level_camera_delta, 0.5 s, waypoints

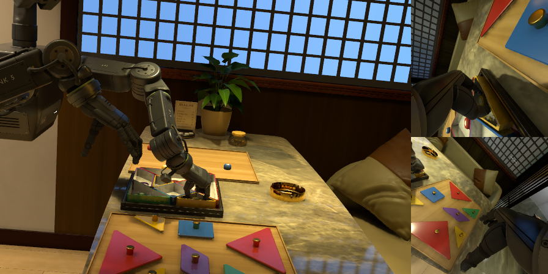R -157 276 935, 0 100 0, 100 0 2, 81, tips 13 -10 103, 18 89 104, 3 90 105, -11 90 102, -24 88 86. L 26 501 1337, -1 91 42, -100 0 -2, 14, tips 13 -19 105, 12 -55 106, 5 -37 56, -8 -35 50, -18 -34 45. Base. Camera 539, 2 23 97, 100 -10 0

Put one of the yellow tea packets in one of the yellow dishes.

R500500500 L499505500500500500486t499496500i501505499m500500501r500500500l500500501 B500500500
